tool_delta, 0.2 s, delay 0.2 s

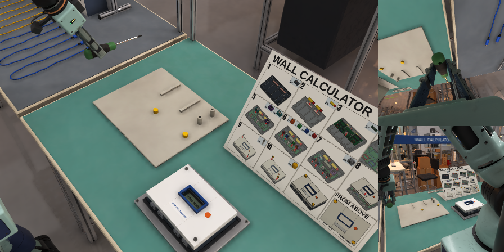R -285 630 916, 33 90 27, -64 1 77, 32. Base. Camera 790, 0 73 68, 100 0 0

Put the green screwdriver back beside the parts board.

R539505588499499500468 B500500500
